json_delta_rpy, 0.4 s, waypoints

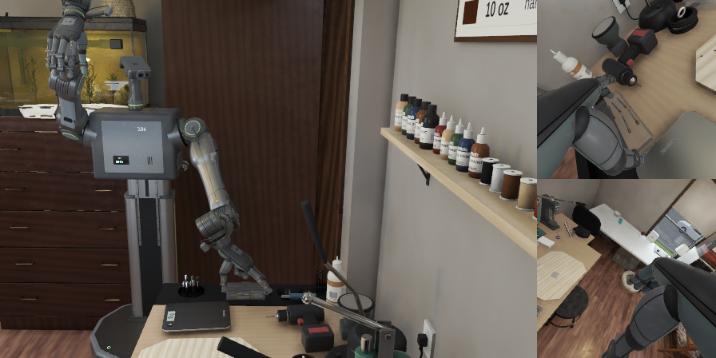R 711 4 810, 0 0 -100, 100 0 0, 114, tips 18 -13 147, 25 124 148, 5 125 149, -15 125 145, -33 123 122. L 700 478 88, -1 -8 -100, -16 -98 8, 114, tips 17 -14 149, 32 -171 115, 4 -158 139, -12 -45 69, -25 -45 65. Camera 2211 569 902, -96 1 -27, 0 100 1

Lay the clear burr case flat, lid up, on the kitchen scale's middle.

{"right": {"position": {"x": -0.2, "y": 0.1, "z": 0.1}, "rotation": {"roll": 0.1, "pitch": -0.1, "yaw": 0.0}}, "left": {"position": {"x": 39.1, "y": -100.0, "z": -5.7}, "rotation": {"roll": -0.1, "pitch": 0.1, "yaw": 2.1}, "thumb": {"thumb_x": -0.3, "thumb_y": -13.3, "thumb_z": -1.0}, "index": {"index_x": 0.1, "index_y": 0.0, "index_z": -0.7}, "middle": {"middle_x": 0.7, "middle_y": 10.0, "middle_z": 5.3}, "ring": {"ring_x": -0.2, "ring_y": 0.0, "ring_z": 0.2}, "little": {"little_x": 0.7, "little_y": -0.1, "little_z": -0.2}}}
